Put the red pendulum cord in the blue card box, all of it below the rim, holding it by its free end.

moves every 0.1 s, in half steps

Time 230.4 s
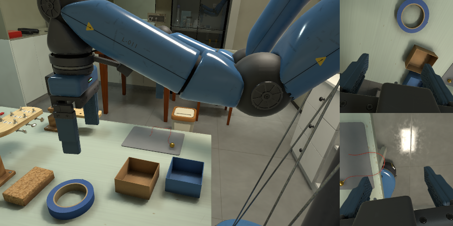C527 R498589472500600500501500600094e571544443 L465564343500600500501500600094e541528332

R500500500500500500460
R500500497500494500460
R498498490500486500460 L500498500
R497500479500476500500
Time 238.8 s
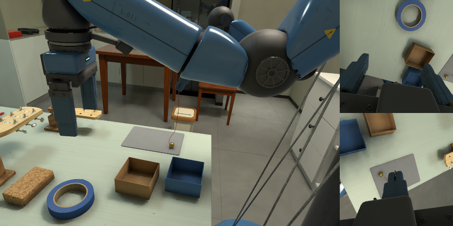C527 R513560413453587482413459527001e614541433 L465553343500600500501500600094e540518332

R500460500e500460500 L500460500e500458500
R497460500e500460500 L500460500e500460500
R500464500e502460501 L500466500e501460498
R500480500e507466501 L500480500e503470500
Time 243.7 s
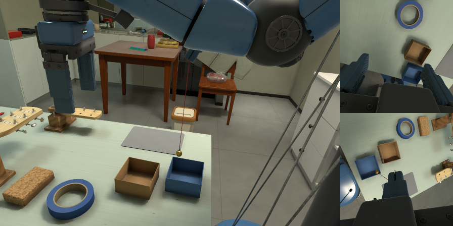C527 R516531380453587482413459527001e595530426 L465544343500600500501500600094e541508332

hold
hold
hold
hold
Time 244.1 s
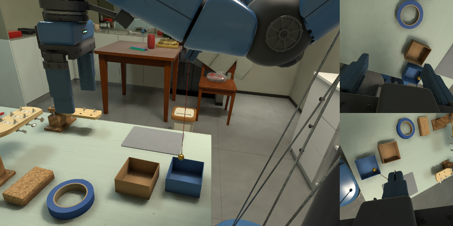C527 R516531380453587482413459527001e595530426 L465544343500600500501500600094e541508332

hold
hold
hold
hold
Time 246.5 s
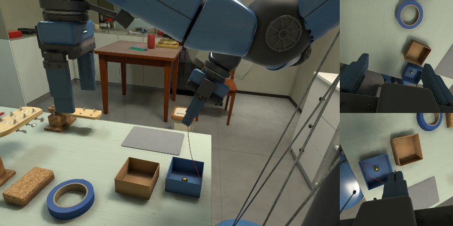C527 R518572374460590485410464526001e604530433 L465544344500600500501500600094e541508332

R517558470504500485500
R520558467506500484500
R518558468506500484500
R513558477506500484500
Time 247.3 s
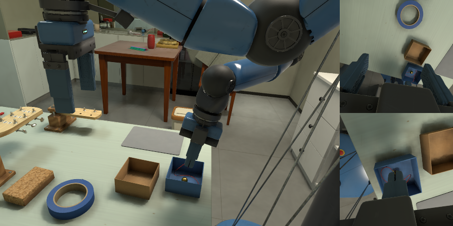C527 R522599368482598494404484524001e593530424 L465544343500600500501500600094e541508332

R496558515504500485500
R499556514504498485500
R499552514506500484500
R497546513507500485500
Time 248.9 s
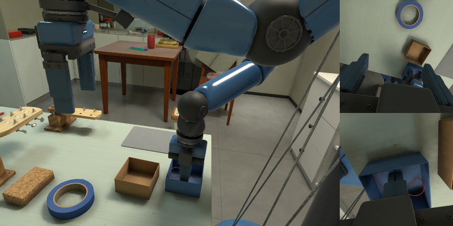C527 R521616372500600500403500523001e581527416 L465544343500600500501500600094e541508332

hold
hold
hold
hold
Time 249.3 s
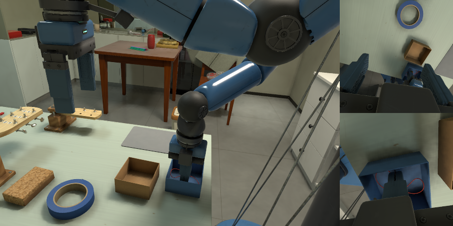C527 R521616372500600500403500523001e581527416 L465544343500600500501500600094e541508332

hold
hold
R502498501500500500521
hold
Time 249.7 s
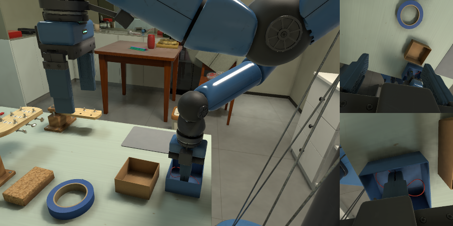C527 R521615372500600500403500523001e581527416 L465544343500600500501500600094e541508332

R500500500
hold
hold
hold
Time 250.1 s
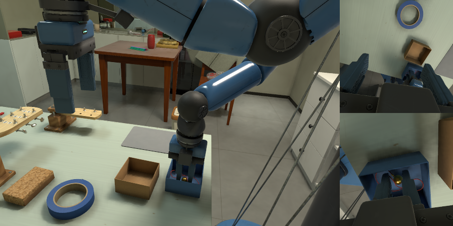C527 R521615372500600500403500523022e581527416 L465544343500600500501500600094e541508332

R500492500
R502476501
R502454501
R502430504
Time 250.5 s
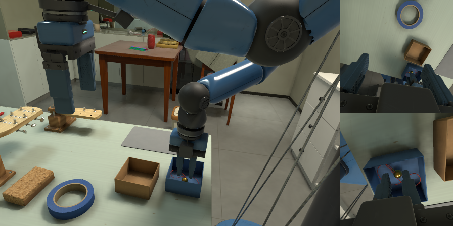C527 R521608372500600500403500523022e583527418 L465544343500600500501500600094e541508332

R504414508
R503408513
R504418514
R503436513
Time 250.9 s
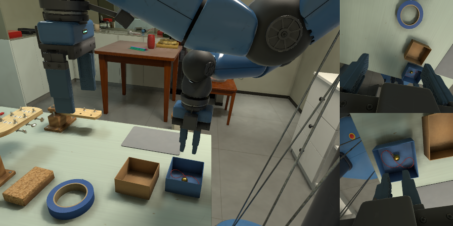C527 R522589375500600500403500523022e587529421 L465543343500600500501500600094e541508332

R502458510
R502480504
R500496500
hold
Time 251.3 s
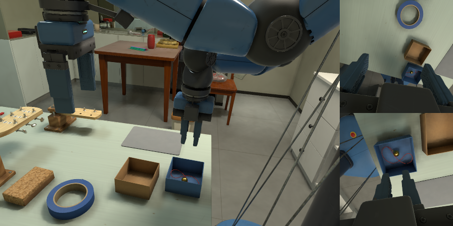C527 R522585376500600500403500523022e588529422 L465544343500600500501500600094e541508332

hold
hold
hold
hold
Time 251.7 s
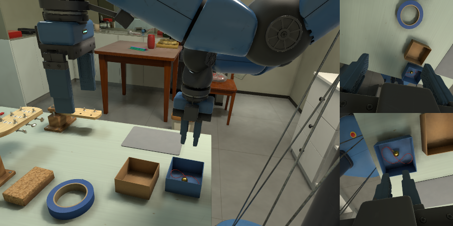C527 R522585376500600500403500523022e588529422 L465544343500600500501500600094e541508332

hold
hold
hold
hold
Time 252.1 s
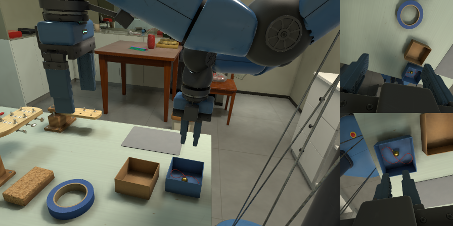C527 R522586376500600500403500523022e588529422 L465544343500600500501500600094e541508332

done
